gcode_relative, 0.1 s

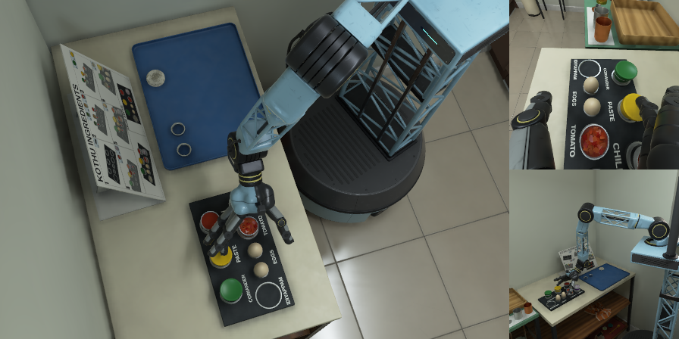R 714 241 100, 33 65 -69, 91 -41 5, 152, tips 0 -89 177, 30 122 159, 0 88 179, -30 125 157. Camera 1029 518 1702, -25 -26 -93, -81 59 6

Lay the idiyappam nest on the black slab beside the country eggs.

G91 G1 X0.0 Y-0.4 Z0.4
M100 (middle) 0.0 -1.8 0.2
